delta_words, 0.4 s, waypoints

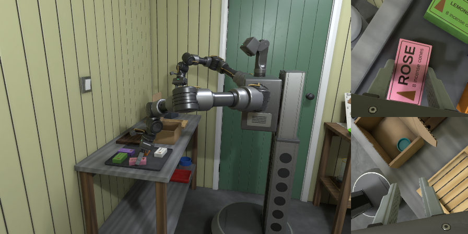R 14 246 1625, -19 90 -40, -74 14 66, 30. L -193 499 1034, -42 91 -4, -10 0 100, 44. Base. Camera 522, 0 25 97, 100 0 0

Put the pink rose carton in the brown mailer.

R right 0 L right 22 up 56 away 39 cw 2 close 6 B500500500
